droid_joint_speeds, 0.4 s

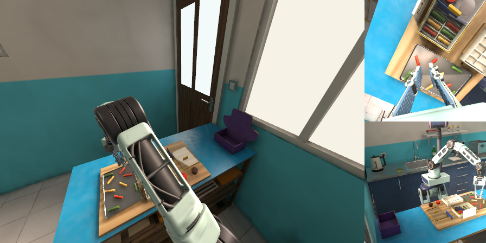R joints -21 43 -9 78 7 61 55, 593 158 119, -1 0 -100, -69 -72 1, 21. Torso joints 346. Base. Camera -2 91 687, 75 -42 -51, -49 -87 0

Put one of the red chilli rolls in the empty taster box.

[-0.04, 0.30, 0.00, -0.19, 0.05, -0.10, 0.15, 0.85, 0.000, 0.000, 0.000, 0.000]
